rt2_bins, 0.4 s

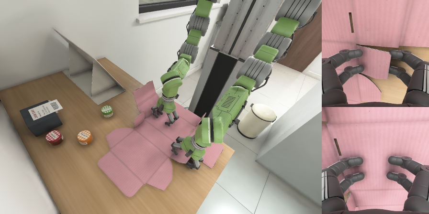R 534 -52 1, 1 1 -100, 1 100 1, 46, tips 18 -30 131, 18 32 130, -18 31 131, -18 -31 131. L 640 145 3, 0 -17 -98, 0 98 -17, 46, tips 18 31 130, 18 -31 131, -18 -31 131, -18 31 130. Base. Camera 981 202 619, -59 -37 -72, -63 77 11

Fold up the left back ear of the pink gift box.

0 128 128 128 128 128 128 138 128 127 128 128 127 129 128 128 128 128 128 128 128 122 146 125 128 128 161 128 128 128 128 128 128 128 128 128 128 128 128 128 128 128
